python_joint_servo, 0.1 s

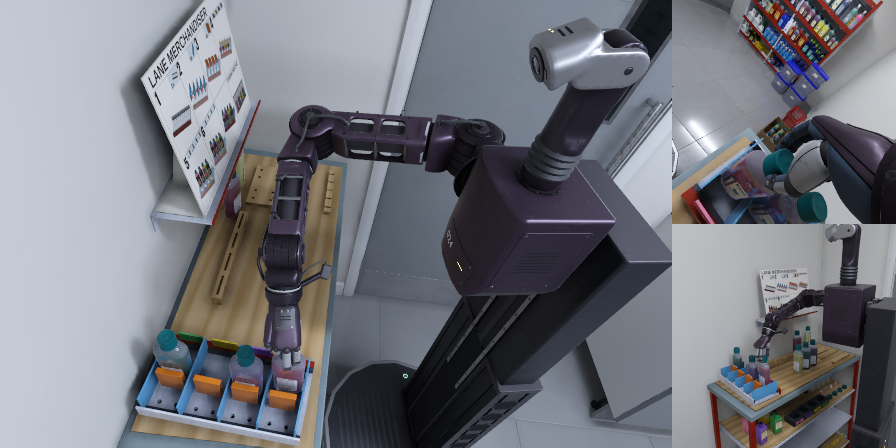R joints 83 23 -105 103 87 -38 -12, 411 80 209, 0 0 -100, 0 100 0, 27, tips 13 18 105, 21 57 106, 6 58 106, -9 36 47, -18 35 42. Torso joints 856. Base. Camera 448 432 954, -15 -66 -73, -99 10 12
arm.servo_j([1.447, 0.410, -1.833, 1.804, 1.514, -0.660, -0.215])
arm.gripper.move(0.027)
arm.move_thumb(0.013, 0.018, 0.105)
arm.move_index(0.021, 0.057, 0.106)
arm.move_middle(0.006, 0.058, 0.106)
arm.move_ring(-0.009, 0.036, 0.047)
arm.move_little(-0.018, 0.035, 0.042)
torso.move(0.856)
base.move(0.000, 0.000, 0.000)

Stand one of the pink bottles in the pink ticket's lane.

arm.servo_j([1.430, 0.407, -1.840, 1.796, 1.496, -0.649, -0.216])
arm.gripper.move(0.013)
arm.move_thumb(0.015, 0.034, 0.101)
arm.move_index(0.019, 0.049, 0.103)
arm.move_middle(0.005, 0.050, 0.103)
arm.move_ring(-0.009, 0.036, 0.046)
